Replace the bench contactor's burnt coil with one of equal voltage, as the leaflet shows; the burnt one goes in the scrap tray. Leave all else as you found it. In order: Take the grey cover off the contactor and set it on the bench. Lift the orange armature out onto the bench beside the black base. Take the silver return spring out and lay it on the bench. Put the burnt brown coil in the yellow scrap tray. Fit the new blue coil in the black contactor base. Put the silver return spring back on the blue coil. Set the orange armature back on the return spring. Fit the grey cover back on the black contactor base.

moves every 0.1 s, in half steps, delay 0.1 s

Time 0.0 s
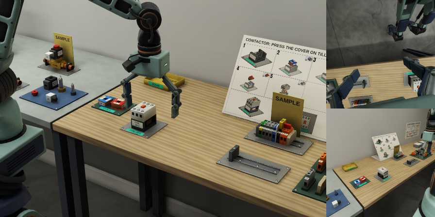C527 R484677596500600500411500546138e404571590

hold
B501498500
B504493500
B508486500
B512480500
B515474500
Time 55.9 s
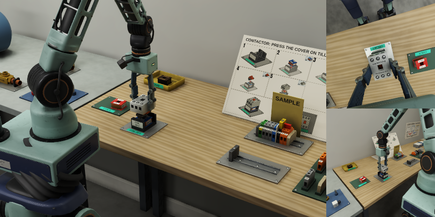C527 R475710676500600500418500558055e450576621

hold
R500498500
hold
hold
hold
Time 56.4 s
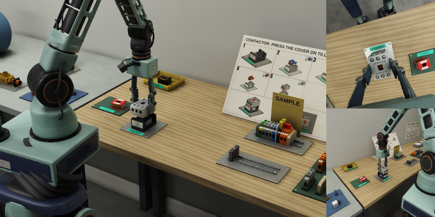C527 R475712676500600500418500558055e451577622

R500504500
R501508503
R501512503
R500514500
R500514500
R501512498
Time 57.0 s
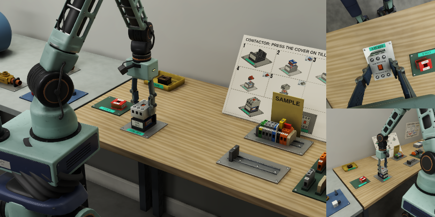C527 R475715676500600500418500558055e453578623

R500506500
R500504500
hold
hold
R500512500
R500520500
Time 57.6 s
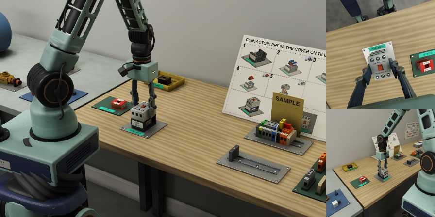C527 R475716676500600500418500558055e453579624

R500526500
R500530500
R500530500500498500500
hold
hold
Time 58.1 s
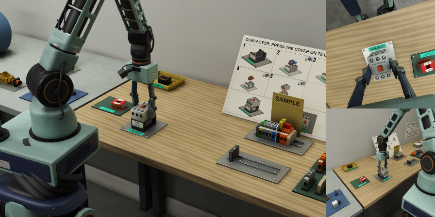C527 R475717676501600500418500558056e454579625

hold
R500514500
R500506500
R500500500
R500496500
hold
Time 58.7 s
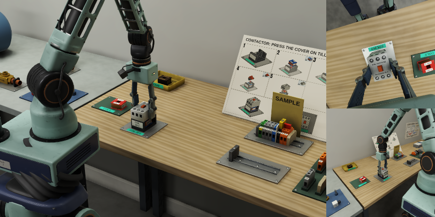C527 R475718676501600501418500557055e454579624

hold
R500498500499500502517
hold
R500488500
R498474499
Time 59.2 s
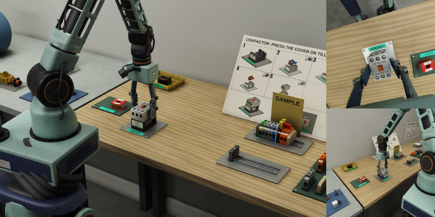C527 R475717676500600500418500558071e454579624

R498456499
R499444497500500500518
R497428492
R490416484
R479414474
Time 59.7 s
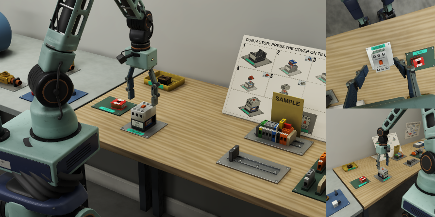C527 R475704675500600500418500557089e446574618

R473422465
R473442460
R475464464
R484484479
hold
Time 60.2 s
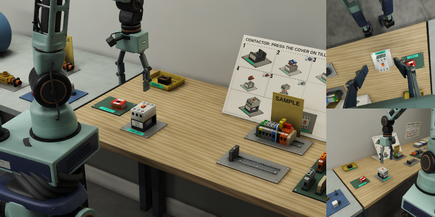C527 R468685666501600501418500557090e426566606

hold
hold
hold
hold
hold
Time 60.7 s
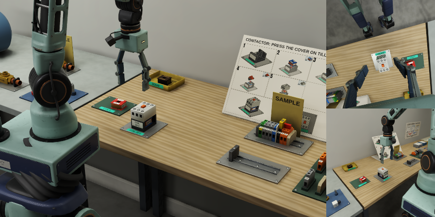C527 R467685666500600500418500557090e425566606

hold
hold
hold
hold
hold
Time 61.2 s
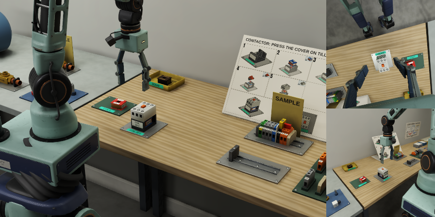C527 R467685666500600500418500557090e425566606

done
